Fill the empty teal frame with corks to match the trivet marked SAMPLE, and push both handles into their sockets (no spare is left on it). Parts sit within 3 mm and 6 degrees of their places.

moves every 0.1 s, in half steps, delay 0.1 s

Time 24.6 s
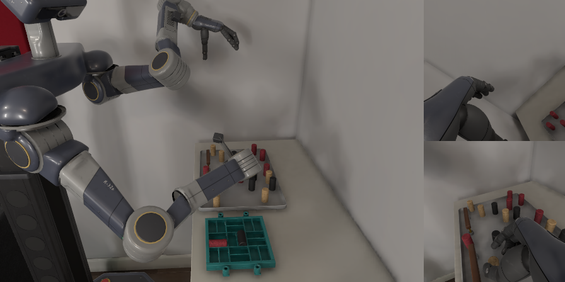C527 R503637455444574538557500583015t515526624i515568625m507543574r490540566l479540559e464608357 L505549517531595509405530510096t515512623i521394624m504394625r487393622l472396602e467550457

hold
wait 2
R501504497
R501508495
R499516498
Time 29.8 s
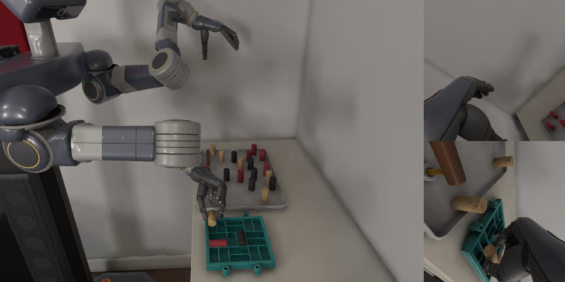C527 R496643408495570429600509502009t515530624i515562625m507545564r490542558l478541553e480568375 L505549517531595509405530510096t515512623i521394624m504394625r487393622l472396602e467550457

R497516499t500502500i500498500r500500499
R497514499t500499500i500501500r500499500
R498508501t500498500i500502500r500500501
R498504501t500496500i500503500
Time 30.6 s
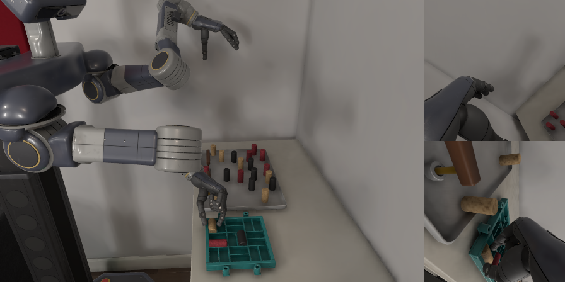C527 R496647408495570429600509502015t514526625i515567626m507545565r490542560l478541554e480570376 L505549517531595509405530510096t515512623i521394624m504394625r487393622l472396602e467550457

R497496499m499499504r500499505l500500503
R499482498m499500502r500499503
R501466502503500501500m500500502r500500502
R511452507512500500500m500500502l500500501e495464475
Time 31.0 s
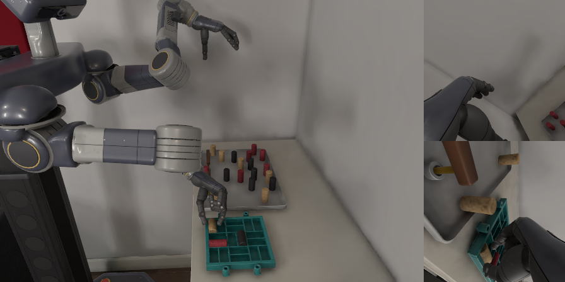C527 R496645408495570429600509502015t514526625i515567626m506544569r490540565l478540557e480570375 L505549517531595509405530510096t515512623i521394624m504394625r487393622l472396602e467550457

R523444515522500498500i500501500e490460464
R539454526537502499500m500500502e486474445
R553472534550502498500m500500502e482496434
R559486537557502499500m500500502l501499501e480514435
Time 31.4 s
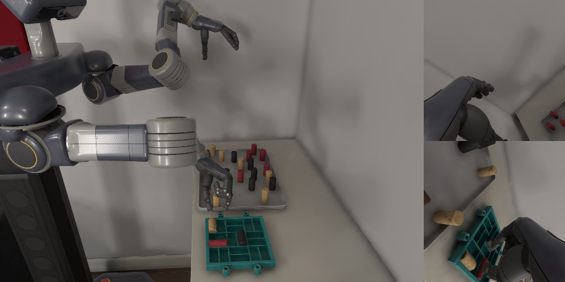C527 R503635414495584447600508504015t514526625i515568626m506543571r490540566l478540558e477563364 L505549517531595509405530510096t515512623i521394624m504394625r487393622l472396602e467550457

R562494538557502499500m500500502e480526438
R562496538559502498500m500500502e478538443
R560498539559500498500e479548448
R561500541559500498500e478558459
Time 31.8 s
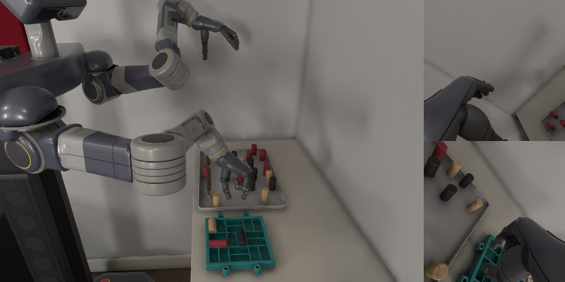C527 R516634422495598482600506505015t514526625i515569626m506543574r490540566l479539559e474568354 L505549517531595509405530510096t515512623i521394624m504394625r487393622l472396602e467550457

R561502541560502500500e479566468
R562506538559502498500e479570475
R559512537559502498500e480572486
R549516532550502498500
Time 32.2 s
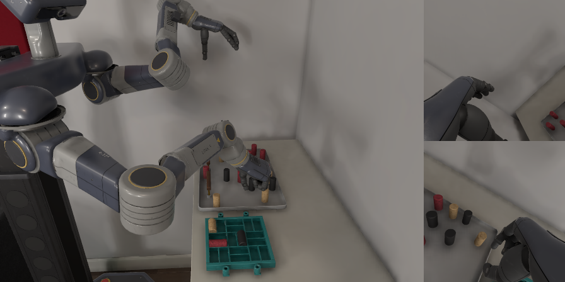C527 R530634433496597526600503506015t514526625i515569626m506543574r490540566l479539559e469580347 L505549517531595509405530510096t515512623i521394624m504394625r487393622l472396602e467550457

R536518525537502499500
R519516517522502498500
R504512507
R498506501
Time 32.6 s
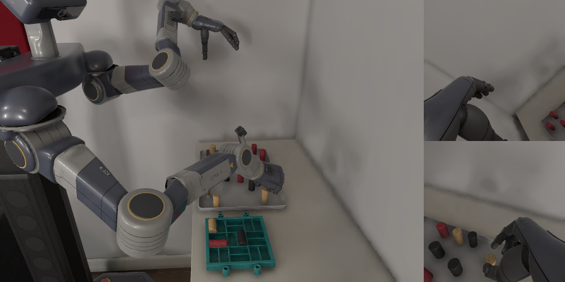C527 R538637439497585552600501505015t514526625i515569626m506543574r490540566l479539559e467592347 L505549517531595509405530510096t515512623i521394624m504394625r487393622l472396602e467550457

hold
hold
hold
R499502498
R498508497
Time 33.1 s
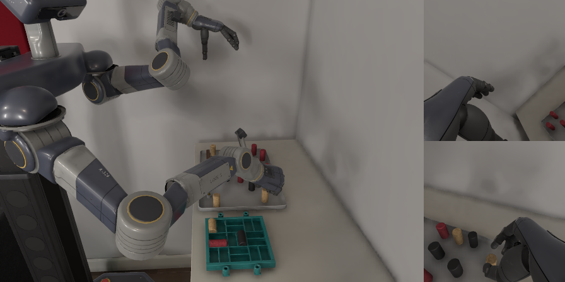C527 R539638439497585553600500505015t514526625i515569626m506543574r490540566l479539559e466593347 L505549517531595509405530510096t515512623i521394624m504394625r487393622l472396602e467550457

R498518497502500499500
R497526499
R498530501
R498528501
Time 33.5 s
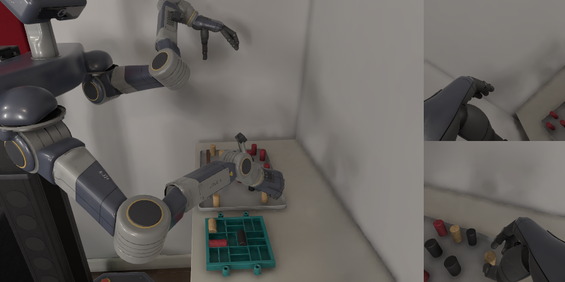C527 R539642439498585553600500505015t514526625i515569626m506543574r490540566l479539559e465595347 L505549517531595509405530510096t515512623i521394624m504394625r487393622l472396602e467550457

R498520501
R497512502t501505500i500494500e503500505
R497506502t501506500i500493500
R498504501t500506500i500493500
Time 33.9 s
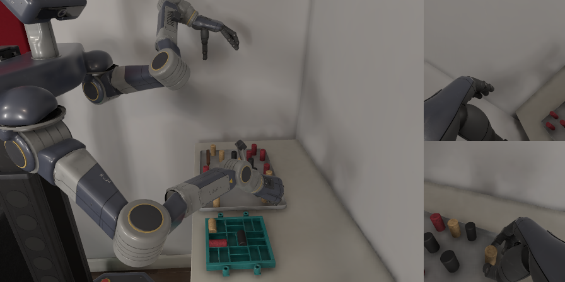C527 R539647439497585553600500505011t515528625i515566626m506543574r490540566l479539559e465597348 L505549517531595509405530510096t515512623i521394624m504394625r487393622l472396602e467550457

Rt500502500i500495500
R497500499t500504499i501493498m500500499
Rt500508498i501491497m500500497r500500497l500500498
hold
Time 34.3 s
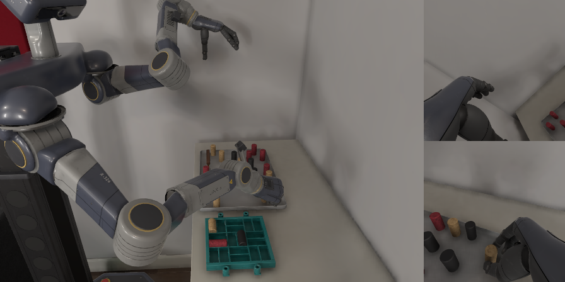C527 R539647439498585553600500505008t515529625i515562626m506543574r490540566l479539559e465597348 L505549517531595509405530510096t515512623i521394624m504394625r487393622l472396602e467550457

Rt501511497i501491497m500500497r500500497l501500497
Rt501510498m500500497r500500497
R498496501m500500497l501501498
R498486501m500500497r500500497l500500498
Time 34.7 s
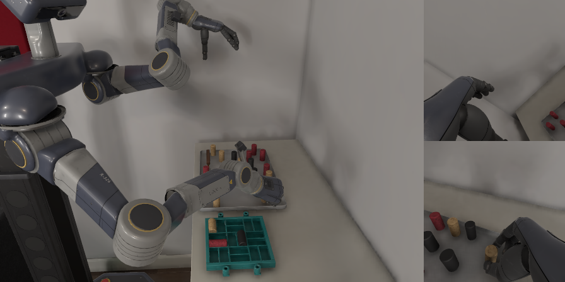C527 R539647439498585553600500505008t515530625i515562626m507543570r490540562l479539556e465598348 L505549517531595509405530510096t515512623i521394624m504394625r487393622l472396602e467550457

R497474499497500499500
R494464494488500500500m500500497r500501498l500500498
R491458489478500499500
R488466484463500496500e525444511
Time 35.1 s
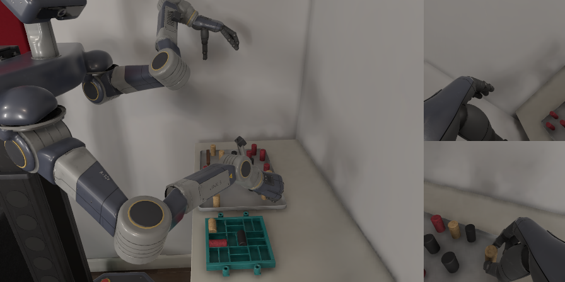C527 R538643438498587550600500505008t515530625i515562626m507544567r490540559l479540554e466594347 L505549517531595509405530510096t515512623i521394624m504394625r487393622l472396602e467550457

R486480476451502496500m500501498r500501498l500501499e532434523
R485490474446504495500e532438535
R484494472443504494500e531446545
R484498472443502494500e529450550
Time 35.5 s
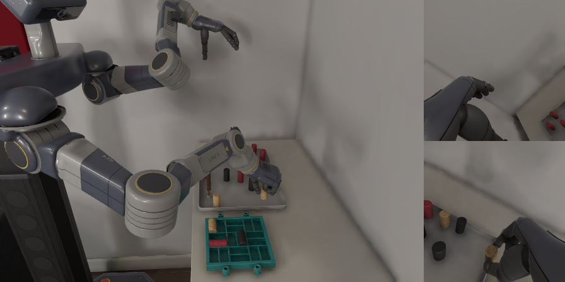C527 R536638432501598519600498504008t515530625i515562626m507545564r490542557l478541552e472581351 L505549517531595509405530510096t515512623i521394624m504394625r487393622l472396602e467550457

R484500472443502494500e527454554
R484500472442504497500
R484500472442504497500
R483502471443502494500
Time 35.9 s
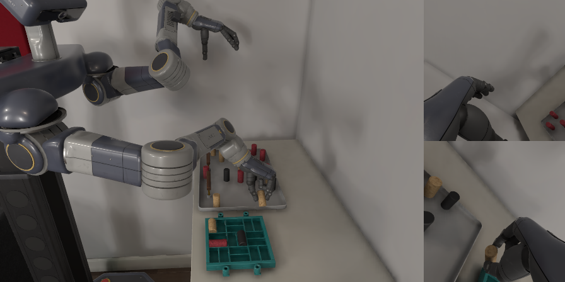C527 R533638423505595470600495503008t515530625i515562626m507545564r490542557l478541552e478570366 L505549517531595509405530510096t515512623i521394624m504394625r487393622l472396602e467550457

R483504471443502494500e514486568
R484508470444504496500
R486512471446502495500
R486518476454502497500
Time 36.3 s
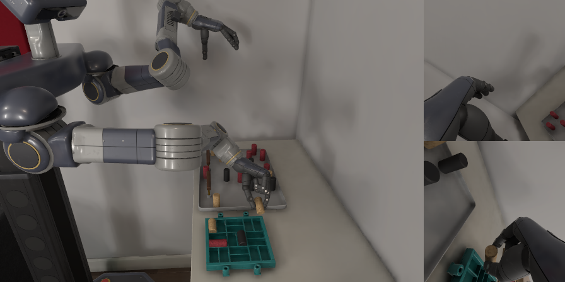C527 R530638416508578437600493503008t515530625i515562626m507545564r490542557l478541552e481569377 L505549517531595509405530510096t515512623i521394624m504394625r487393622l472396602e467550457

R489518481466502497500
R493514488480502498500
R495510496492500498500
hold
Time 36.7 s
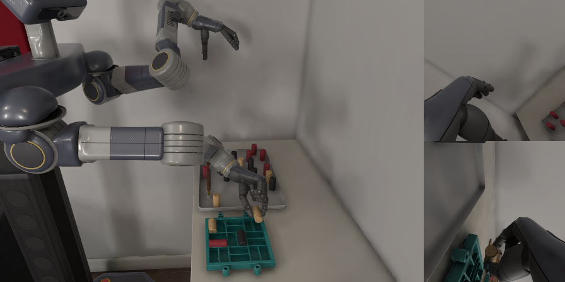C527 R528642411508557419600491504008t515530625i515562626m507545564r490542557l478541552e481573386 L505549517531595509405530510096t515512623i521394624m504394625r487393622l472396602e467550457

R497502499
R499500498
hold
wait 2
R501500497497506502500
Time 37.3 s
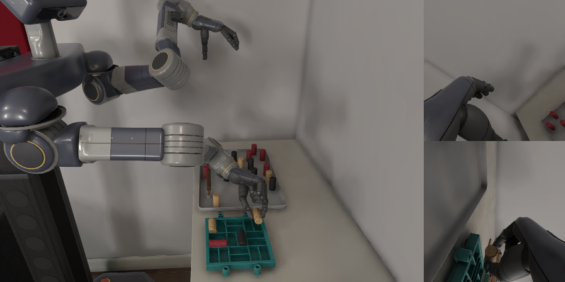C527 R528642411509557418599491504008t515530625i515562626m507545564r490542557l478541552e481574386 L505549517531595509405530510096t515512623i521394624m504394625r487393622l472396602e467550457

R503504494495510503500
R501512495
R499516498t500508498i501493499
R497516499t500503500i500498500e500510512
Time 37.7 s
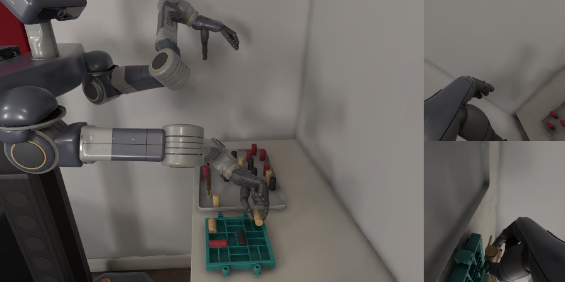C527 R529644410504555417600492500008t515530625i515562626m507545564r490542557l478541552e481576388 L505549517531595509405530510096t515512623i521394624m504394625r487393622l472396602e467550457

R497512499t500499500i500501500e500504512
R497506499t500497500i500502499
R497504499t500496499i500503499
Rt500497500
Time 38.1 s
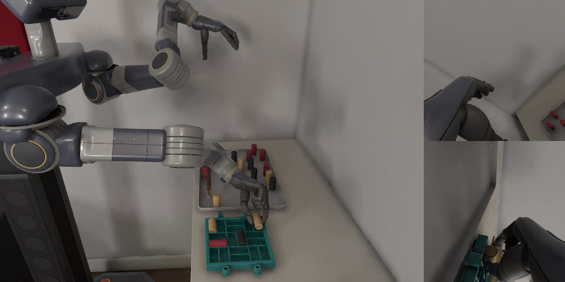C527 R529646410504555417600492500011t515528625i515564626m507545564r490542557l478541552e481577389 L505549517531595509405530510096t515512623i521394624m504394625r487393622l472396602e467550457

Rt501499500m500500502r500500502l500500502
Rt500501500m500498504
Rm500498505r500499506l501498505
Rt500502499i500499500m500498505r500500504
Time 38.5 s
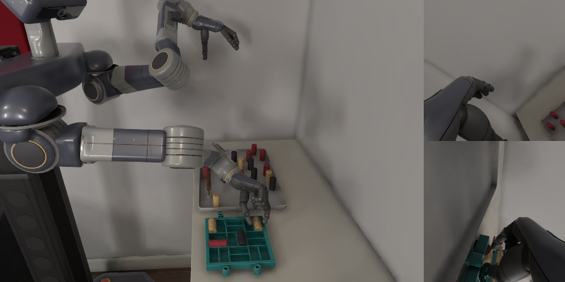C527 R529647410504555417600492500013t515526625i515566625m507543567r490542559l478541554e481577389 L505549517531595509405530510096t515512623i521394624m504394625r487393622l472396602e467550457

Rr499500503l500500503
R499498498t500501500r500500502l500500502
Rm500500502r500500502l500500502
hold
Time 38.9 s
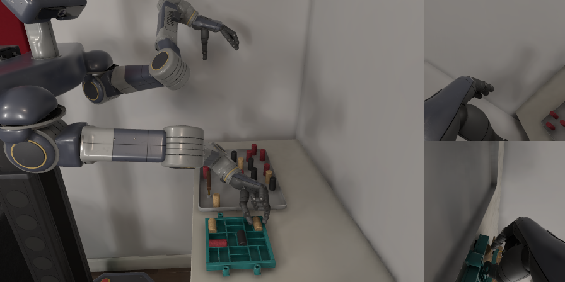C527 R529647410504555417600492500011t515528624i515566625m507542571r490541563l478540558e481577389 L505549517531595509405530510096t515512623i521394624m504394625r487393622l472396602e467550457

Rr500499501
Rm499501501r500499501
hold
R497490499m500501501
R497474499m500501501
R499458505506502499500m500501501
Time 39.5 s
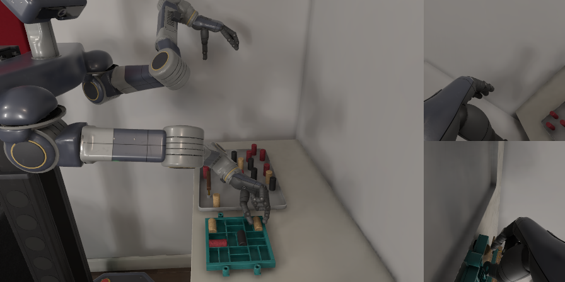C527 R529646410504555417600492500011t515528625i515566625m506542573r490540566l479539559e481576389 L505549517531595509405530510096t515512623i521394624m504394625r487393622l472396602e467550457

R499444514515502498500m500501501
R499446526528502497500t500497500i500503500
R497462539545504497500e499472470
R498478548554504496500
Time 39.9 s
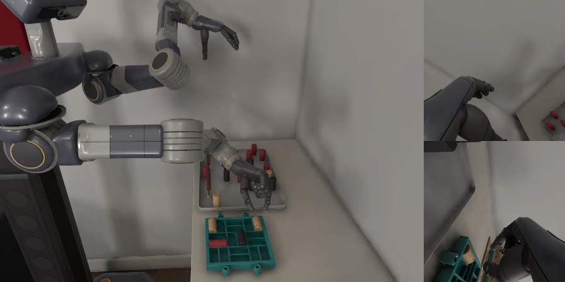C527 R529636413504565424600491498012t515527625i515566625m506543574r490540566l479539559e481570384 L505549517531595509405530510096t515512623i521394624m504394625r487393622l472396602e467550457

R500488551556504497500
R500492551556504497500
R499496549558504496500e496518461
R499496549558504496500e493518456
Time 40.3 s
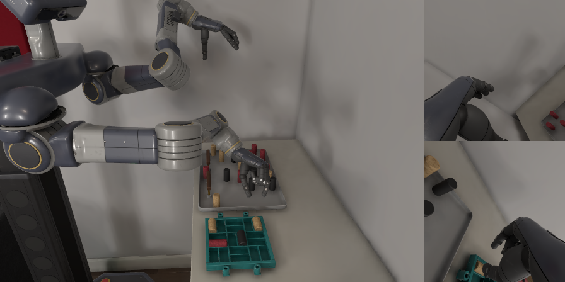C527 R529634426504590457599491491016t515525625i515568625m506544574r490540566l479539559e480569376 L505549517531595509405530510096t515512623i521394624m504394625r487393622l472396602e467550457

R497498550558504496500e491526457
R497498550558504496500
R499498549558504496500
R499502549557502494500
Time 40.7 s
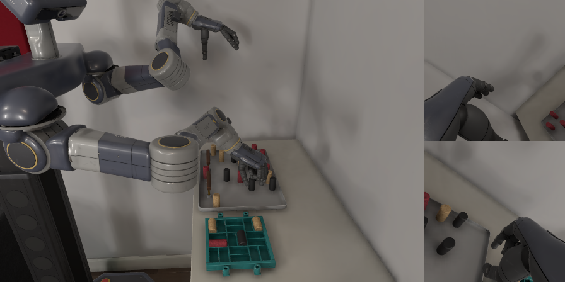C527 R529634439506600500599494484016t515525625i515568625m506544574r490540566l479539559e479575367 L505549517531595509405530510096t515512623i521394624m504394625r487393622l472396602e467550457

R499508549557502494500e481556467
R499512545552504497500e481552476
R498514536540504497500
R496516525527502498500
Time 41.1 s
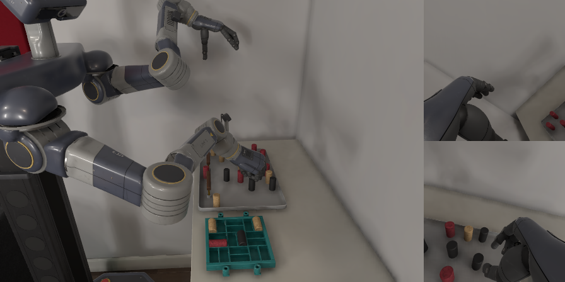C527 R530635451510591540598498480016t515525625i515569625m506544574r490540566l479539559e475587360 L505549517531595509405530510096t515512623i521394624m504394625r487393622l472396602e467550457

R496512514513500499500
R499506503
R497502499502500499500
hold
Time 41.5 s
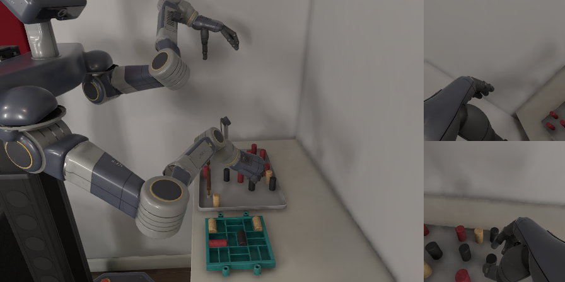C527 R529637455511585552598500479016t515525625i515569625m506544574r490540566l479539559e473593359 L505549517531595509405530510096t515512623i521394624m504394625r487393622l472396602e467550457

R497500499
hold
hold
R499502498
R500508496
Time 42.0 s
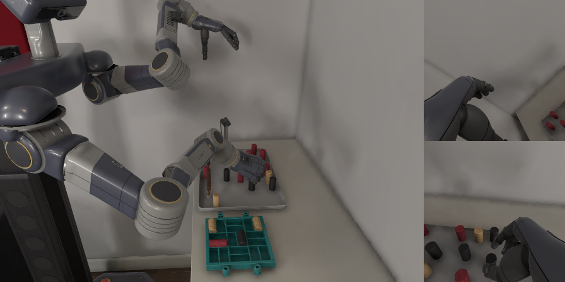C527 R529638455511585552598500479016t515525625i515569625m506544574r490540566l479539559e472593359 L505549517531595509405530510096t515512623i521394624m504394625r487393622l472396602e467550457

R500518496
R499526498
R498530501
R498528501e498510504
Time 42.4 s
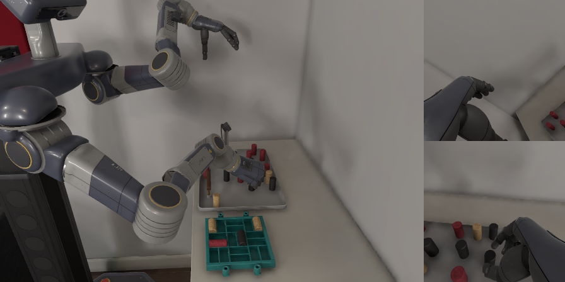C527 R530643454511585552598500479016t515525625i515569625m506544574r490540566l479539559e471597359 L505549517531595509405530510096t515512623i521394624m504394625r487393622l472396602e467550457

R497522499
R497512499t500506500i500496500
R497506499t500507500i500495500
R498504501i500495500
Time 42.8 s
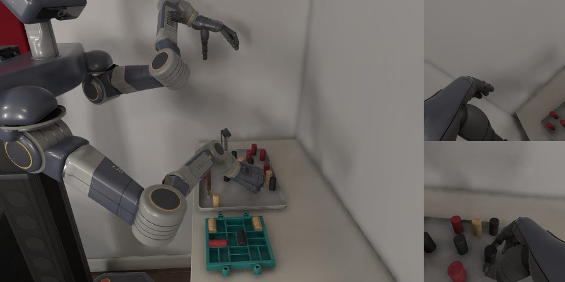C527 R530647454511585552598500479012t515528625i515567625m506544574r490540566l479539559e471598359 L505549517531595509405530510096t515512623i521394624m504394625r487393622l472396602e467550457

Rt500506500i500495500
Rt500503499i500497499
Rt501507498i501493498m500500498r500500498l500500498
Rt500508497m500500497r500500497l501500497
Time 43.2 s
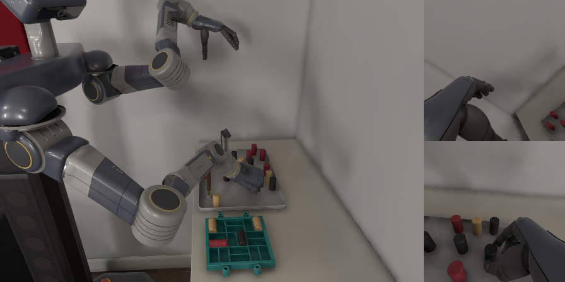C527 R530647454511585552598500479008t515531625i515564626m506544574r490540566l479539559e471598359 L505549517531595509405530510096t515512623i521394624m504394625r487393622l472396602e467550457

Rt500509498i501492498m500500497
R497498499m500500497r500500497l501501498
R497496499m500500497r500500497l500500498
R497486499t501508498m500500497l500500498
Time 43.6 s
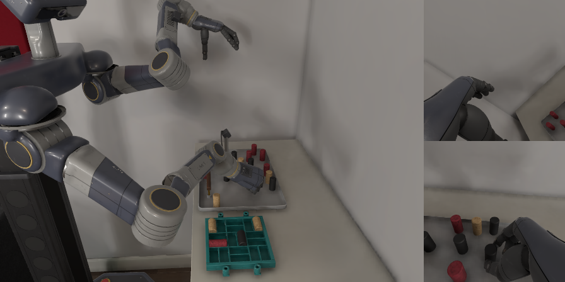C527 R530647454511585552598500479007t515532625i515564625m507544570r490540562l479540556e471598359 L505549517531595509405530510096t515512623i521394624m504394625r487393622l472396602e467550457

R496474498497500499500m500500497r500500497l500500498
R494462490489498502500
R486456480479494503500m500500497r500501498l500501498e518446499
R476466468462490506500e522434506
